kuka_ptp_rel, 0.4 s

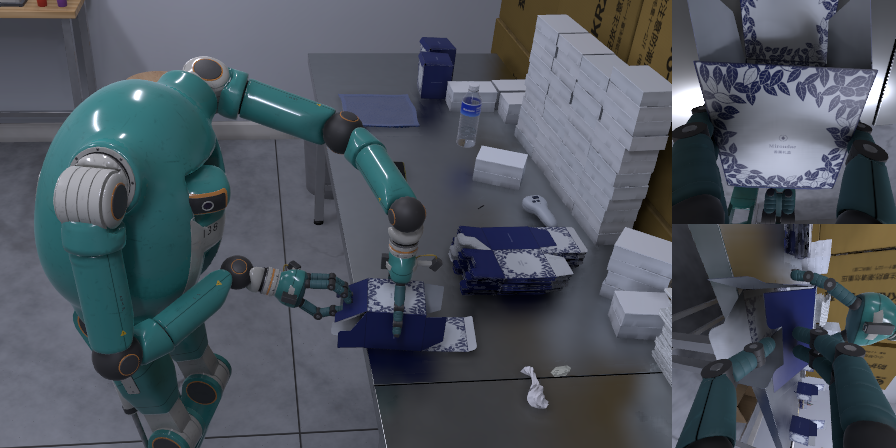R joints 13 12 -54 113 -51 -57 60, 418 14 834, 94 19 -27, 26 7 96, 19, tips 0 -19 146, 12 17 147, -12 17 147. L joints 83 26 -71 67 -103 84 -22, 532 35 833, 0 0 -100, 19 -98 0, 126, tips 0 76 145, 12 -76 146, -12 -74 146. Torso joints 475. Base. Camera 669 -1266 1894, -17 82 -55, 97 24 4

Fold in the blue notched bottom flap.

R: PTP_REL {A1 0.39, A2 -0.93, A3 0.80, A4 -4.08, A5 -1.71, A6 1.88, A7 2.83}
L: PTP_REL {A1 -0.09, A2 0.40, A3 0.04, A4 0.38, A5 0.05, A6 0.04, A7 -0.04}
L: GRIP(116.7)
L: SET_index({index_x 0.0, index_y 1.7, index_z -0.1})
